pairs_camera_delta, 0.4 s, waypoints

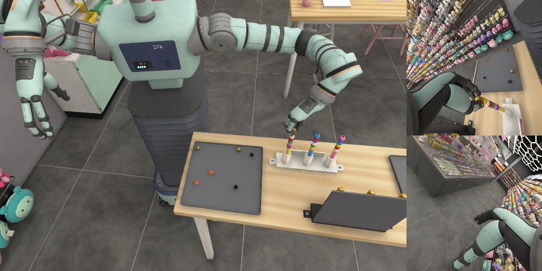R -291 -42 505, 9 62 78, -3 79 -62, 81, tips 13 -10 103, 18 89 104, 3 90 105. L 272 -19 756, 9 61 79, 85 -46 26, 8, tips 13 -30 104, 20 -51 105, 5 -50 105. Base. Camera 1592, -9 -62 -78

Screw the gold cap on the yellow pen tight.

R: position x=+0 y=-2 z=+1 rotation rx=+0.0 ry=-0.1 rz=+0.1 | L: position x=+0 y=-3 z=+1 rotation rx=-4.7 ry=-30.1 rz=-38.5 grip=+7 thumb thumb_x=+1 thumb_y=+4 thumb_z=+0 index index_x=+0 index_y=-4 index_z=+0 middle middle_x=+0 middle_y=-4 middle_z=+0 | base forward=+0 left=+0 turn_left=+0.0
